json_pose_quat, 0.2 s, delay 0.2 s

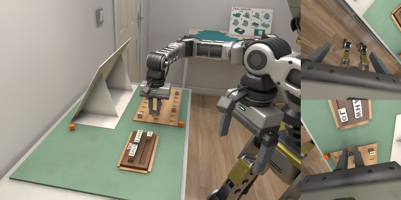R 427 -275 87, -1 0 -100, 87 -50 0, 17. L 381 135 238, 0 0 -100, 0 -100 0, 110. Base. Camera 703 431 570, -30 -82 -49, -95 32 3
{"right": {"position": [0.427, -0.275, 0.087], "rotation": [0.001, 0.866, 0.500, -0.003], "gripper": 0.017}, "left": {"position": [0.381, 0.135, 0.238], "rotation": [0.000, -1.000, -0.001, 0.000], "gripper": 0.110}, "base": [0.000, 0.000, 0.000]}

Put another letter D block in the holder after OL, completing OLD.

{"right": {"position": [0.475, -0.192, 0.079], "rotation": [0.001, 0.866, 0.501, -0.001], "gripper": 0.000}, "left": {"position": [0.381, 0.135, 0.237]}}
